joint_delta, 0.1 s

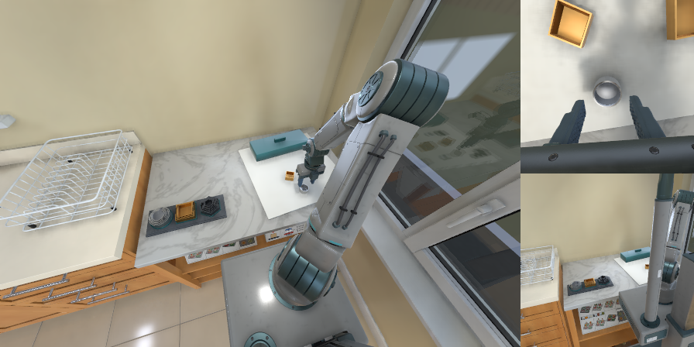R joints 52 30 26 125 -28 29 -5, 408 -206 79, 0 -1 -100, 0 -100 1, 53. Torso joints 549. Base. Head -15 51. Camera -3 130 735, 61 -17 -77, -26 -96 0

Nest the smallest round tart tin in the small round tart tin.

R487516484500486483511500 B500500500 E500500
